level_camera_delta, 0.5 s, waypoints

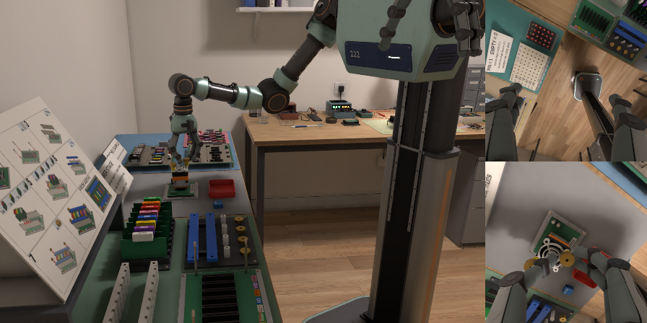R -186 415 1227, 0 100 0, 76 0 65, 25, tips 0 -22 145, 12 20 146, -12 21 147. L 271 31 625, 0 100 0, -48 0 88, 126, tips 0 75 145, 12 -74 147, -12 -74 147. Base. Camera 526, 0 33 94, 100 0 0

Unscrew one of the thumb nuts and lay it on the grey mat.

R500501500500511500492t500504500i500496500m500495500 L500500500 B500500500
